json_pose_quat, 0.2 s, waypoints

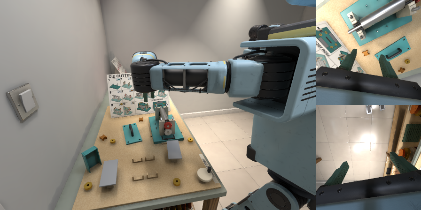R 382 -202 1144, 0 0 -100, 0 100 0, 110. L 531 390 1024, -1 0 -100, -59 81 0, 59. Base. Camera -222 646 1359, 83 -34 -43, -39 -92 -3
{"right": {"position": [0.382, -0.202, 1.144], "rotation": [0.000, 0.000, 1.000, 0.000], "gripper": 0.110}, "left": {"position": [0.531, 0.390, 1.024], "rotation": [0.004, 0.310, -0.951, 0.000], "gripper": 0.059}, "base": [0.000, 0.000, 0.000]}

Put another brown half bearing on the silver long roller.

{"right": {"position": [0.382, -0.202, 1.145]}, "left": {"position": [0.576, 0.415, 0.981], "rotation": [0.001, 0.558, -0.830, -0.001]}, "base": [-0.001, 0.000, -0.001]}
